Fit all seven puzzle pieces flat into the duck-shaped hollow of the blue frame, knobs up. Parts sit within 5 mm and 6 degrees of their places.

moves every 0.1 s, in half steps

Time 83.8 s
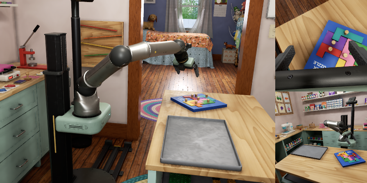C516 R575585657537575554582500443110e481547571

hold
hold
hold
hold
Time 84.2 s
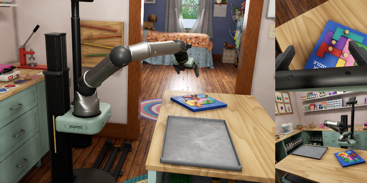C516 R575585657537575555582500443110e481547571

hold
hold
hold
hold
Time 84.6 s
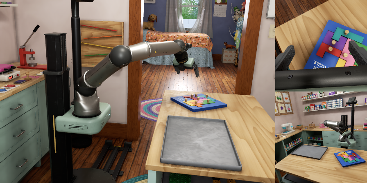C516 R575585657537575555582500443110e481547571

done
